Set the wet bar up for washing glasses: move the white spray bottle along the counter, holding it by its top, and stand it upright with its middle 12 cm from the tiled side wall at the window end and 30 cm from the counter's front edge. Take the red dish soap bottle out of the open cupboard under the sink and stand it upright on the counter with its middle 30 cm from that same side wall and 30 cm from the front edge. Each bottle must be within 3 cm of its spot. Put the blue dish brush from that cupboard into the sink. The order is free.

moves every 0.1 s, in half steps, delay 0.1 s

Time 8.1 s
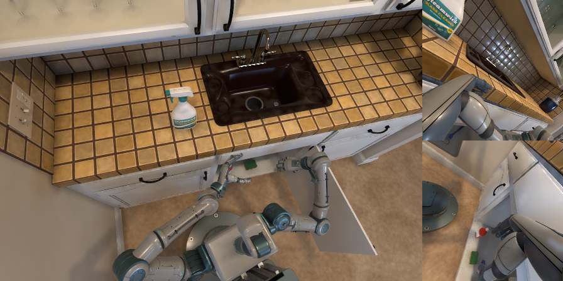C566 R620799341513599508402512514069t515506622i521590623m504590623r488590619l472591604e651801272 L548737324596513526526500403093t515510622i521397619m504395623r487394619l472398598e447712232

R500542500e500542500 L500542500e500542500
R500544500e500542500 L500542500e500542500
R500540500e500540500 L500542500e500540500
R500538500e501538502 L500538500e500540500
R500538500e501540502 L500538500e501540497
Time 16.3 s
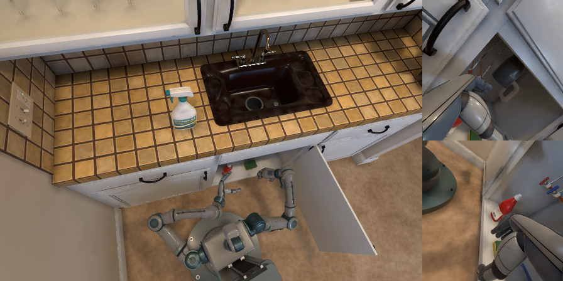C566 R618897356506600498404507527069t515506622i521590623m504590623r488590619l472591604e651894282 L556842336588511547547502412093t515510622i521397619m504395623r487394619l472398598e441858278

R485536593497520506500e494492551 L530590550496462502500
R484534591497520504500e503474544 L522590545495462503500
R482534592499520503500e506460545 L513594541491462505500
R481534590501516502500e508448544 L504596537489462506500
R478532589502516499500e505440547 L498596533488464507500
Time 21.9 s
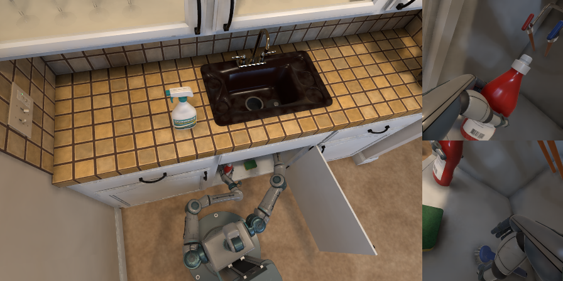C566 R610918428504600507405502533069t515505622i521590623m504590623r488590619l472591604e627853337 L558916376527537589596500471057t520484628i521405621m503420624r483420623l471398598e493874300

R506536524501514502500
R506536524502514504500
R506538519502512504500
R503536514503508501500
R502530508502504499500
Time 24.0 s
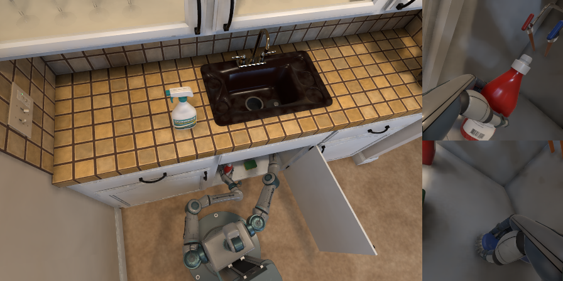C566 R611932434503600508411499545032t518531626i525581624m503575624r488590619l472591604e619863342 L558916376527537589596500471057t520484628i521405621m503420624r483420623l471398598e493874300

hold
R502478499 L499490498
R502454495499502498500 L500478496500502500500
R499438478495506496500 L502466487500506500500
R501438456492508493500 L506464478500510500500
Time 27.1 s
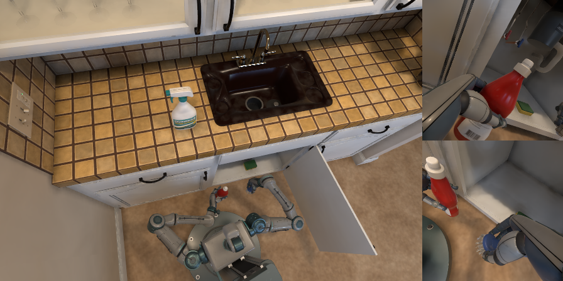C566 R593896334495587450467546582032t514532626i525581624m503576624r488590619l472591604e656882280 L545908329580538547551500414056t515484628i521405621m503421624r483421623l470398598e440863276

R500486500e498494501 L500486500e498490496
R502480499e497486499 L500478500e499482498
R502474499e499476498 L500472500e499474498
R500470500e500468500 L500470500e499468498
R500462500e500460500 L500460500e499460498
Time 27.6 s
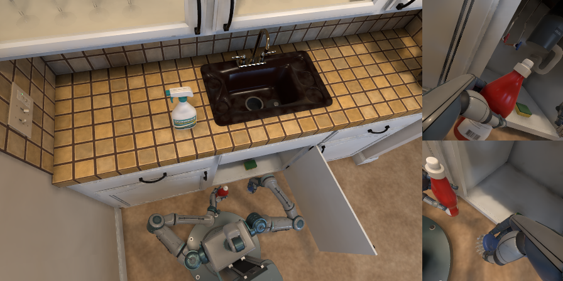C566 R593891334495587450467546582032t514532626i525581624m503576624r488590619l472591604e656879280 L545903329580538547551500414056t515484628i521405621m503421624r483421623l470398598e439860276

R500458500e500458500 L499456498e499456498
R500452500e501454502 L499450498e499452498
R500446500e503450505 L500444500e499448498
R500452500e502454504 L500450500e499452498
R500456500e501458502 L500456500e499456498
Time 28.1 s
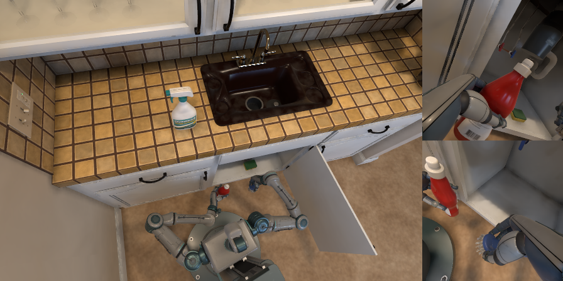C566 R593877334496587450467546582032t515532626i525581624m503576624r488590619l472591604e656864281 L545888329580538547551500414056t515484628i521405621m503421624r483421623l470398598e439845276

R500458500e500460500 L500458500e499458498
R500458500e500460500 L500456500e500458500
R500460500e500460500 L500458500e499458498
R500462500e500462500 L500460500e499458498
R500460500e500460500 L500458500e499458498
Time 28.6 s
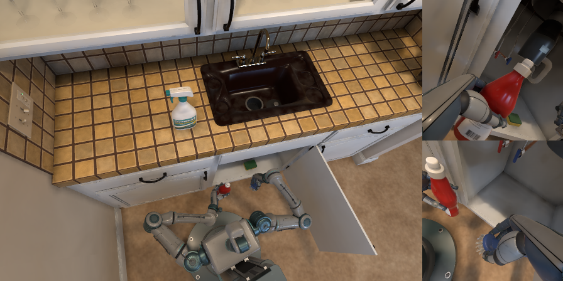C566 R593866334496587450467546582032t514532626i525581624m503576624r488590619l472591604e656853281 L545877329580538547551500414056t515484628i521405621m503421624r483421623l470398598e439834276

R500460500e500460500 L500458500e499458498
R500460500e500460500 L499460498e499458498
R500458500e500458500 L499458498e499456498
R500458500e500458500 L500456500e499458498
R500456500e500458500 L500454500e499456498
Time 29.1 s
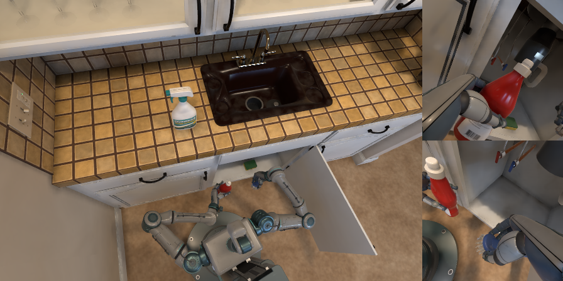C566 R593855334496587450467546582032t514532626i525581624m503576624r488590619l472591604e656842281 L545866329580538547551500414056t515484628i521405621m503421624r483421623l470398598e439823276

R499458498e500458500 L498458501e499456498
R499460498e500460500 L500458500e499456498
R500462500e500462500 L500460500e500458500
R500460500e500460500 L499458498e499458498
R500460500e500460500 L499458498e499458498
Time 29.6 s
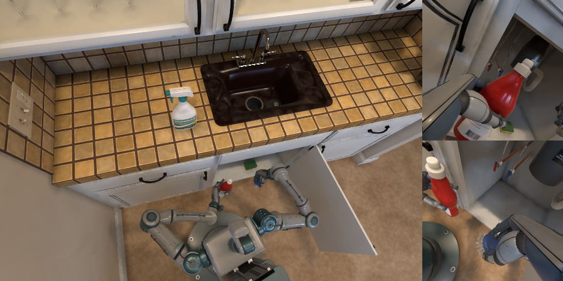C566 R593845334495587450467546582032t514532626i525581624m503576624r488590619l472591604e656833281 L545856329580538547551500414056t515484628i521405621m503421624r483421623l470398598e439814276

R500460500e500462500 L500460500e500460500
R500456500e500458500 L500456500e500458500
R500454500e500454500 L500452500e499454498
R500454500e500454500 L499452498e499454498
R500456500e500456500 L500454500e499454498
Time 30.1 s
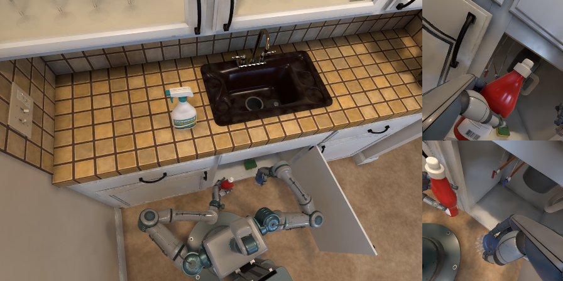C566 R593833334495587450467546582032t514532626i525581624m503576624r488590619l472591604e656822281 L545844329580538547551500414056t515484628i521405621m503421624r483421623l470398598e439802276

R500456500e500456500 L500454500e500454500
R500456500e500456500 L500454500e500454500
R500454500e500454500 L499452498e499452498
R499456498e500456500 L499456498e500454500
R499456498e500456500 L500454500e500454500
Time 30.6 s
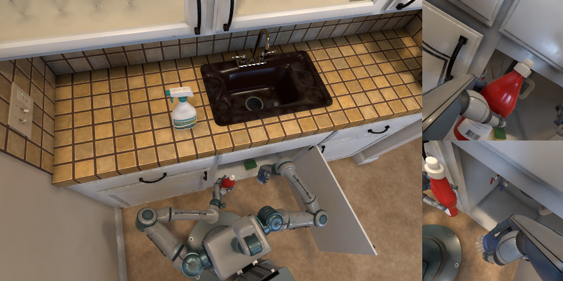C566 R593821334495587450467546582032t514532626i525581624m503576624r488590619l472591604e656809281 L545832329580538547551500414056t515484628i521405621m503421624r483421623l470398598e439790276

R500456500e500458500 L500456500e499456498
R500456500e500456500 L500454500e499456498
R500458500e500458500 L499456498e499456498
R500458500e500458500 L500456500e500456500
R502458499e500458500 L500456500e500456500
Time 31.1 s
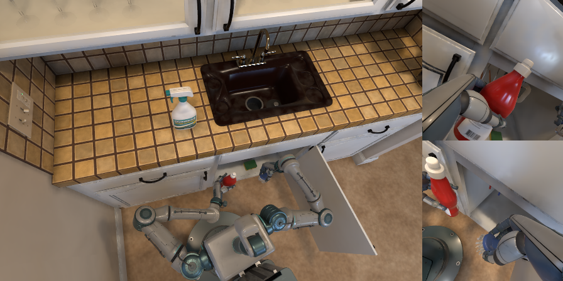C566 R593809334495587450467546582032t514532626i525581624m503576624r488590619l472591604e656798281 L545820329580538547551500414056t515484628i521405621m503421624r483421623l470398598e439778276

R502460499e500460500 L500458500e499458498
R500462500e500462500 L499460498e499460498
R500464500e499464498 L499464498e500462500
R500472500e497468495 L499472498e500468500
R500480500e498476496 L500478500e501478502
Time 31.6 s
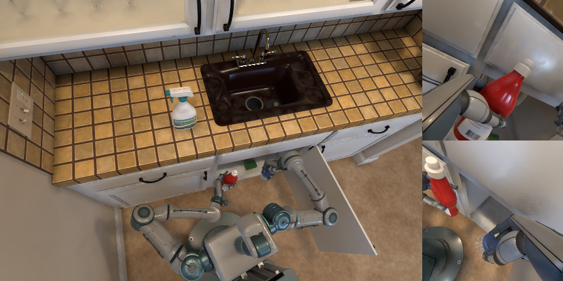C566 R593799334495587450467546582032t514532626i525581624m503576624r488590619l472591604e656787281 L545810329580538547551500414056t515484628i521405621m503421624r483421623l470398598e439767276

R500484500e500484500 L500482500e500484500
R499492498e501492502 Le500492500
hold
hold
hold
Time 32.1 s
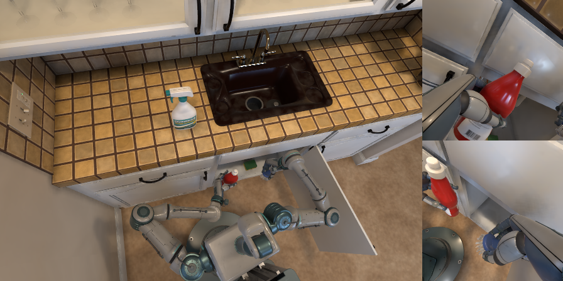C566 R593796334495587450467546582032t514532626i525581624m503576624r488590619l472591604e656783280 L545808329579538547551500414056t515484628i521405621m503421624r483421623l470398598e439764276

R500496500 L500494500
R500492500e500494500 L500490500e499490498
R500486500e500486500 L499484498e499484498
R502478499e499480498 L499478498e499478498
R502472499e500474500 L499470498e500472500
R500466500e500466500 L500464500e500464500
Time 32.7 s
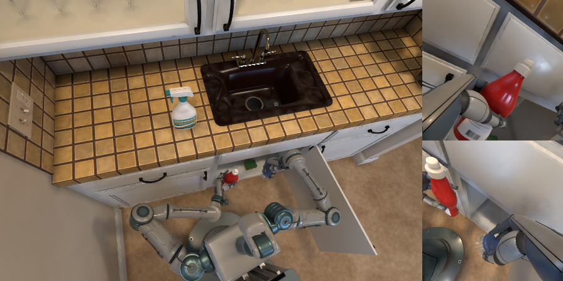C566 R593793334496587450466546582032t514532626i525581624m503576624r488590619l472591604e656780280 L545805329580538547551500414056t515484628i521405621m503421624r483421623l470398598e439761276

R500460500e500460500 L500458500e500458500
R500454500e501456502 L500452500e500454500
R499448498e503452505 L499448498e499450498
R499454498e502456504 L499452498e499456498
R500458500e501460502 L500456500e499458498
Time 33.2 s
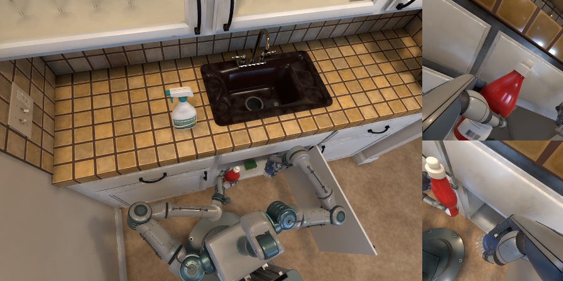C566 R593782334496587450467546582032t514532626i525581624m503576624r488590619l472591604e656769281 L545794329580538547551500414056t515484628i521405621m503421624r483421623l470398598e439750276

R500460500e500460500 L500458500e500460500
R500458500e500460500 L500458500e500458500
R500458500e500460500 L499458498e500458500
R500458500e500458500 L499456498e499456498
R500458500e500456500 L500454500e499456498
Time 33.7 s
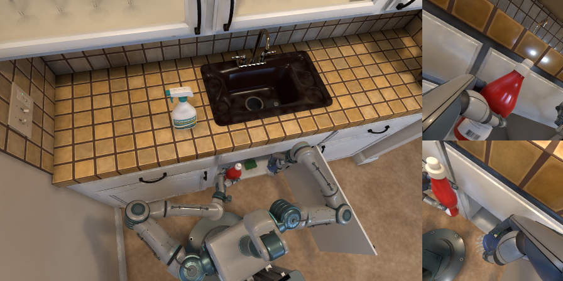C566 R593771334495587450466546582032t514532626i525581624m503576624r488590619l472591604e656758281 L545782329580538547551500414056t515484628i521405621m503421624r483421623l470398598e439739276

R499456498e500456500 L500454500e500454500
R499458498e500458500 L500458500e500456500
R500460500e500460500 L499460498e500458500
R500458500e500460500 L499458498e499458498
R500456500e500458500 L500454500e499456498
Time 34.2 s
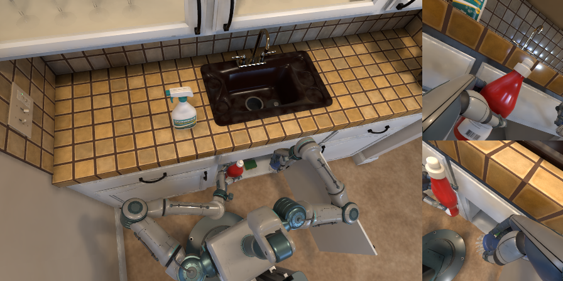C566 R593759334496587450467546582032t514532626i525581624m503576624r488590619l472591604e656747281 L545771329579538547551500414056t515484628i521405621m503421624r483421623l470398598e439727276

R500456500e500456500 L500454500e499456498
R500456500e500456500 L499454498e500454500
R500452500e500454500 L499450498e499452498
R501456497e500456500 L500454500e500454500
R501460497e500460500 L500458500e500458500
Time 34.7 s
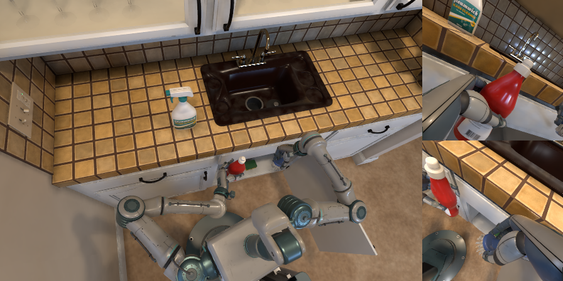C566 R593746334495587450466546582032t514532626i525581624m503576624r488590619l472591604e656732281 L545757329580538547551500414056t515484628i521405621m503421624r483421623l470398598e439713276

R500462500e500462500 L500460500e500460500
R500460500e500460500 L499460498e499460498
R500460500e500460500 L499460498e500460500
R500460500e500460500 L499458498e500458500
R500456500e500458500 L500454500e500456500
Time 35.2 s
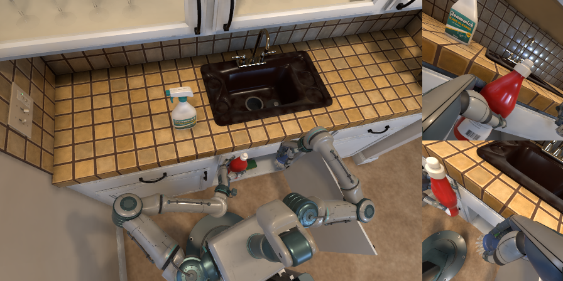C566 R593736334496587450467546582032t514532626i525581624m503576624r488590619l472591604e656724281 L545748329580538547551500414056t515484628i521405621m503421624r483421623l470398598e439704276

R500456500e500456500 L500454500e500456500
R499458498e500458500 L499456498e500456500
R499458498e500460500 L499458498e500458500
R500456500e500458500 L500454500e500456500
R500456500e500456500 L500454500e500456500
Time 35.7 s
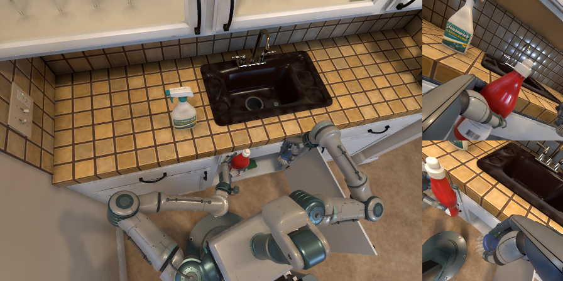C566 R593723334495587450466546582032t514532626i525581624m503576624r488590619l472591604e656710281 L545735329579538547551500414056t515484628i521405621m503421624r483421623l470398598e439690276

R500454500e500454500 L501452497e500454500
R501456497e500456500 L499454498e500454500
R501458497e500458500 L500456500e500456500
R500460500e500460500 L500458500e499458498
R500460500e500460500 L499460498e499460498
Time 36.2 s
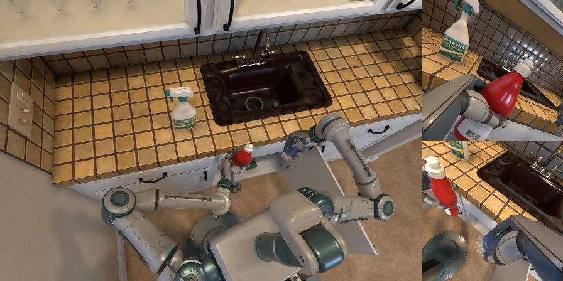C566 R593712334496587450467546582032t514532626i525581624m503576624r488590619l472591604e656698281 L545723329580538547551500414056t515484628i521405621m503421624r483421623l470398598e439678276

R500462500e499462498 L499462498e500462500
R499468498e498466496 L499468498e500464500
R499476498e498472496 L500474500e500470500
R500484500e499482498 L502482499e500482500
R500490500e500490500 L501488497e500490500
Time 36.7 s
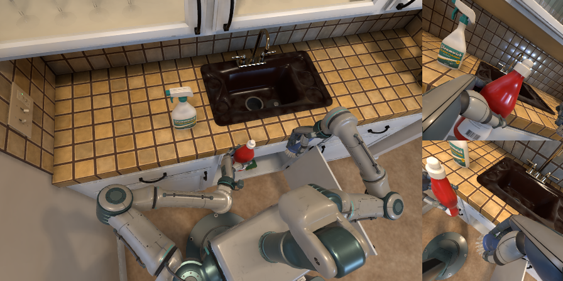C566 R593704334495587450467546582032t514532626i525581624m503576624r488590619l472591604e656691280 L545715329580538547551500414056t515484628i521405621m503421624r483421623l470398598e439671276

Le497492499
hold
hold
L500496500
hold
R498498505502500499500 L492494502500502500500
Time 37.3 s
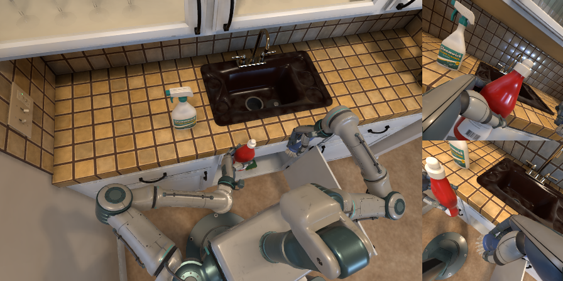C566 R593703334495587450467546582032t514532626i525581624m503576624r488590619l472591604e656690280 L545714329580538547551500414056t515484628i521405621m503421624r483421623l470398598e439670276

R489498522503500494500 L473486513500506500500
R479498541508498489500 L447478524500510500500
R469498560512498484500 L422472536500514500500
R464498572514498481500 L407466542500516500500
R461498578515498478500 L400464542500514500500
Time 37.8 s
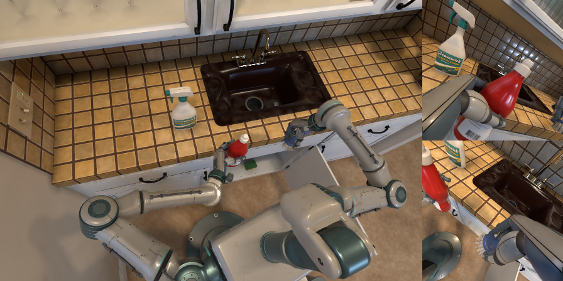C566 R590703342503589454469544584032t514532626i525581624m503576624r488590619l472591604e656684291 L535711334583538542545499411056t515484628i521405621m503421624r483422623l470398598e431665264

R460500581518498479500 L398466538500510500500
R461502583519498480500 L395468533501506502500
R461506583517500481500 L393470529501500502500
R463512582516500484500 L393474522500494500500
R465518581518500488500 L395480512500486500500
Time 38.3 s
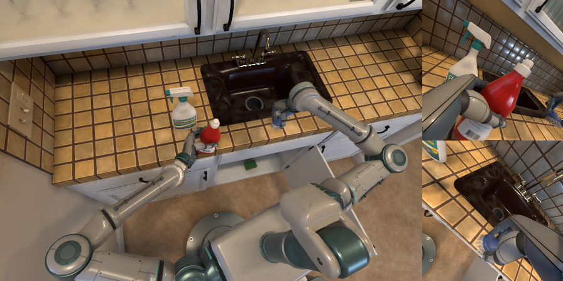C566 R580703365521592467476538590032t514532626i525581624m503576624r488590619l472591604e649667315 L508702344586537535538500407056t515484628i521405621m503421624r483422623l470398598e424659241

R465524578518502490500 L395488503500478500500
R467528577517504493500 L394492501501472502500
R469534576516504496500 L395496505501468502500
R471540575516504500500 L399500515502466499500
R472548574516506505500 L399504528504468498500
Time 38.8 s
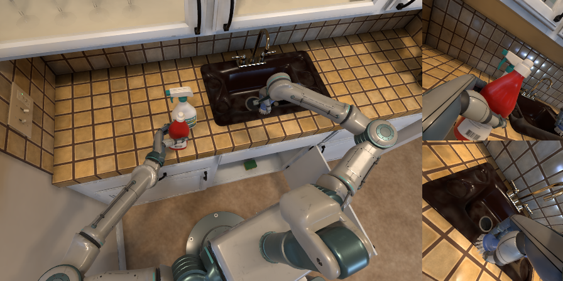C566 R570712390529594480482526595032t514532626i525581624m503576624r488590619l472591604e634656331 L475700347575537555559500419056t515484628i521405621m503421624r483422623l470398598e423659224

R477552570516508509500 L406504540504472500500
R479558566516508512500 L409504550504476500500
R482562562515508515500 L414504559504478498500
R483564560516508516500 L418506563505480497500
R484568559514510517500e476524518 L420506567506482499500
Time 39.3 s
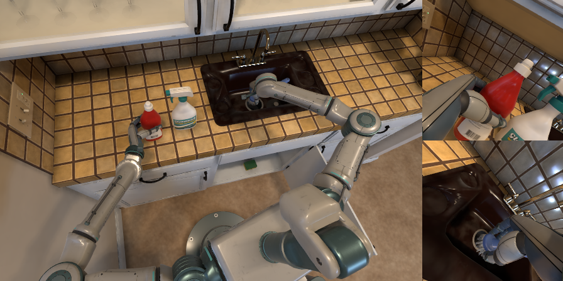C566 R564725407521597490486514598032t514532626i525581624m503576624r488590619l472591604e627657337 L452701359561534571575501434056t515484628i521405621m503421624r483422623l470398598e422661229

R485566556514510517500e472530520 L422506570506482499500
R486566553513508516500 L421504573508482498500
R488562545509506513500 L426506573506484499500
R492560536508506511500 L425506571506482499500
R495558528507504508500 L427504570506482499500
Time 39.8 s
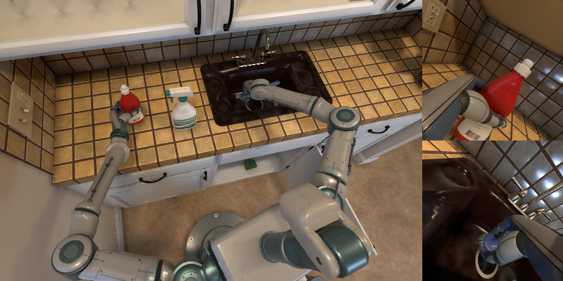C566 R559745423507600499493501600032t514532626i525581624m503576624r488590619l472591604e616665343 L427704382549528583586503448056t515484628i521405621m503421624r483422623l470398598e425669249

R497554520506502506500 L436510562506486499500
R501550513 L452522549504488500500
R501544511 L468534529502492499500
R501532506 L488532511502496499500
R503522501 L496524502
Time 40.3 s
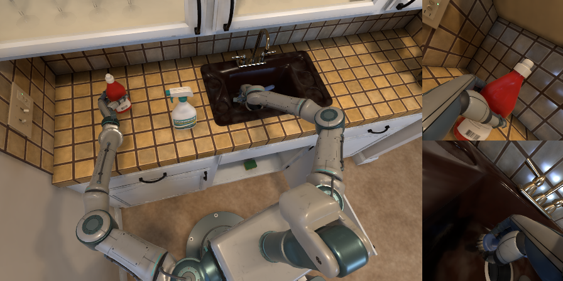C566 R558758428503600502495498600032t514532626i525581624m503576624r488590619l472591604e610670345 L414709395541524588590504457056t515484628i521405621m503421624r483422623l470398598e430679260

R502510499e496512502 L504512498
Re502508499 L504510500
R499500503500502500500
R499498503
hold
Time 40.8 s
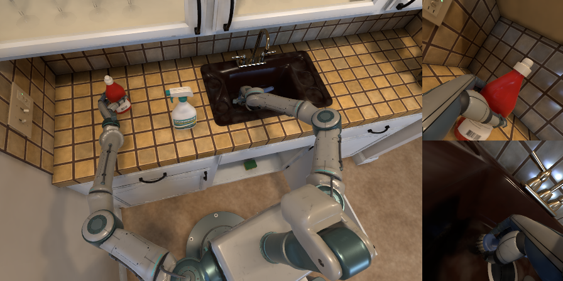C566 R558761429503600502495498600032t514532626i525581624m503576624r488590619l472591604e609672346 L413711395540523589591504458056t516483628i521405621m504421623r483422623l470398598e431682260

Rt501523493i499489500m501489497 L504510503t496475497i500502501m500509499r501508499l501500500
Rt500504499i500498500m500498500 Lt499496500i500501500m500501500r500501500l501500500
Rt500498500i500502500m500502500r500502500l500502499 Lt500499500i500498500m500498500r500498500l501500500
Rt500497500i500504500m500504500r500504500l500503499 Lt499499500i500496499m500496500r500496499l501500500
Rt501492498i500509499m500507499r500508500l500506497 Lt499502500i500493498m500488500r501497498l501500500
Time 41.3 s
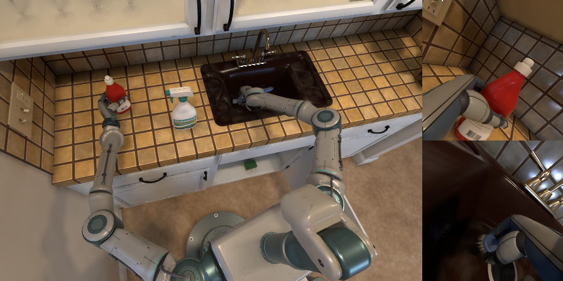C566 R558761428503600502495498600037t514529626i525582624m503578624r488591620l472592603e609672346 L413712395540523589591504458059t517486628i521403621m504420624r483421623l471398598e431683260

Rt501471494i499519496m501517499r500513500l500508496 Lt498514497i500493498m500478499r502486496
Rt501477496i498517496l500508496 Lt498522495i500494498m500479499r501484498
Rt500487497i497510497m501505499r500504500l500504498 Li500498499r500477498
Ri498500500m501495500r500498500l500499500 Li500501500r502485499
Rt500502500i499495501r500495500l500496502 Lt500505498
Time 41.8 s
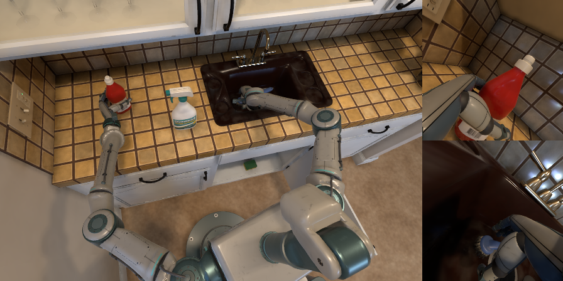C566 R558761428503600502495498600077t515505622i523601620m504594623r487605620l472601599e609672346 L413713395540524588591504458093t515504624i521395618m504396623r485402620l471398598e431683261

Ri499493502m500496500r500493500l500494503 Lr502499500
Ri499492502r500491500l499496502
Rt500501500i499492502r500494500l499496502 Lt500501499
Ri500493501r500493500l500496502
Rr500494500l500496502
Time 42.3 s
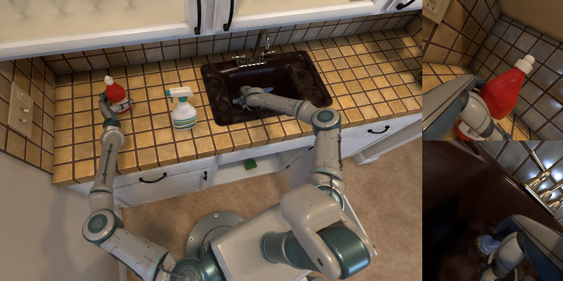C566 R558761428503600502496498600067t515507622i521591622m504588623r488594620l471594602e609672346 L413713395540524588591504458093t515509622i521397619m504395623r487394619l471398598e431683261

Rl501496502 Lt500501500
hold
hold
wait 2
R499492498 L497498495
R500472496 L493492483
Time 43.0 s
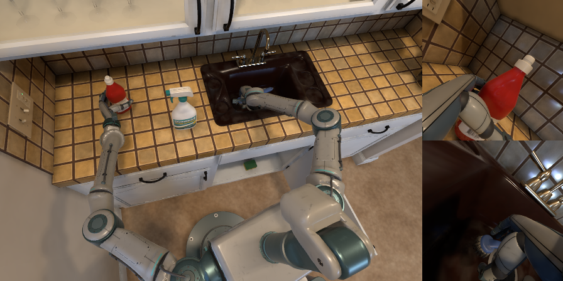C566 R558761428503600502495498600064t515508622i521587623m504588623r488588620l472589604e609672346 L413713395540524588591504458093t515510622i521397619m504395623r487394619l471398598e431683261

R501450490 L488482470
R504434482 L483476461
R505424472 L480476456
R508422464e549478477 L482476455
R511420458 L487474452501502497500
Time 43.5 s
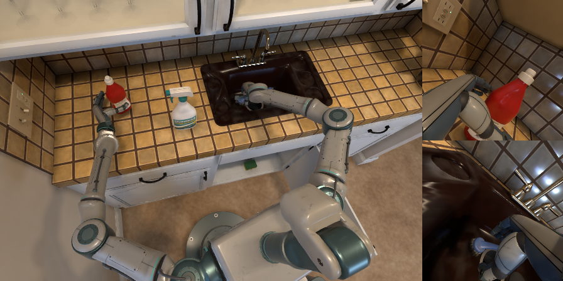C566 R559747424503600503496497600064t515508622i521587623m504588623r488588620l472589604e617665343 L410708387540524589591504458093t515510622i521397619m504395623r487394619l471398598e427678252

R515418448 L495470450500502496500
R516416441 L508468448500504491500
R518416438 L525466450499506487500
R517422440 L535472456499506487500
R513432449499500498500 L535478467499506487500
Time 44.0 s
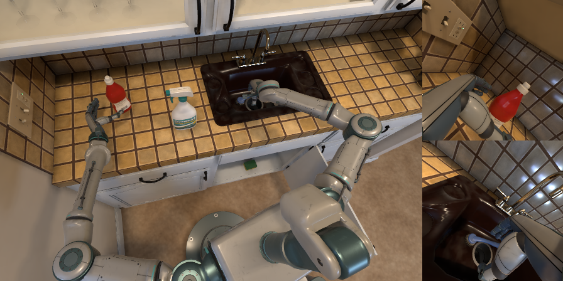C566 R562725410503600503496497600065t515508622i521587623m504588623r488588620l472589604e632661333 L410700373544521588590498456093t515510622i521397619m504395623r487394619l471398598e423671238

R510446460 L531484478499506487500
R507460471 L524488485500504491500
R504474482 L515492490500504496500
R502488492 L506496494
L502500499
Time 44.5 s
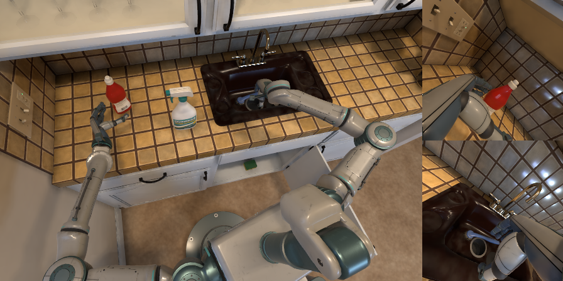C566 R565711400503600503495497600065t515508622i521587623m504588623r488588620l472589604e639660327 L418696367549517586587489453093t515510622i521397619m504395623r487394619l471398598e422666231

R500502500
hold
L503498501
L517486506501506502500
L547466520504520503500
